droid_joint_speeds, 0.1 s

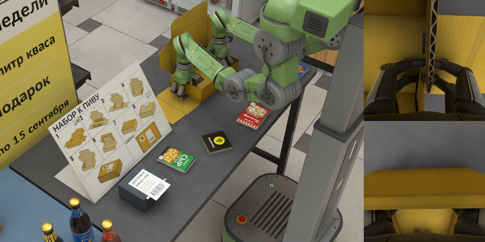R joints -14 -6 45 65 133 130 -32, 486 -94 8, 0 0 -100, -100 1 0, 46, tips 19 -31 131, 18 31 130, -18 31 131, -18 -31 131. L joints -11 -11 59 47 40 -118 -40, 500 114 -3, 1 -1 -100, 1 100 -1, 0, tips 19 10 127, 18 -4 127, -18 -15 127, -18 0 127. Torso joints 712. Base. Camera -436 1265 1298, 45 -55 -70, -77 -64 0

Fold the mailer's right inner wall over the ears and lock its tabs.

[0.05, -0.03, 0.05, 0.01, -0.03, 0.04, -0.08, 0.63, 0.000, 0.000, 0.000, 0.000, 0.000, 0.000, 0.000, 0.000, 0.000, 0.000, 0.000, 0.000, 0.00, 0.00, 0.00, 0.00, 0.00, 0.00, 0.00, 1.00, 0.000, 0.000, 0.000, 0.000, 0.000, 0.000, 0.000, 0.000, 0.000, 0.000, 0.000, 0.000, 0.000, 0.000, 0.000, 0.00]
